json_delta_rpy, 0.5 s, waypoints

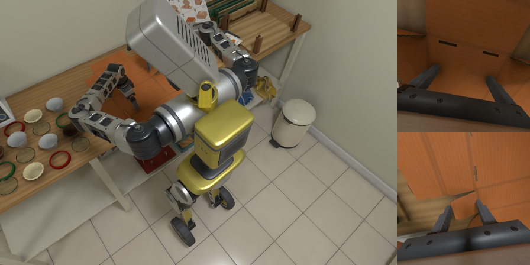R 586 -160 45, 6 4 -100, 3 100 4, 56. L 495 64 16, 0 -10 -99, 100 -3 0, 110. Base. Camera -356 372 1007, 40 -37 -84, -66 -75 2

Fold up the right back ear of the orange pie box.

{"right": {"position": {"x": 1.3, "y": -9.5, "z": -33.0}, "rotation": {"roll": 0.7, "pitch": 0.2, "yaw": 0.0}, "grip": 0.50}, "left": {"position": {"x": -0.1, "y": -0.1, "z": -16.8}, "rotation": {"roll": -0.4, "pitch": 0.0, "yaw": 0.1}}}
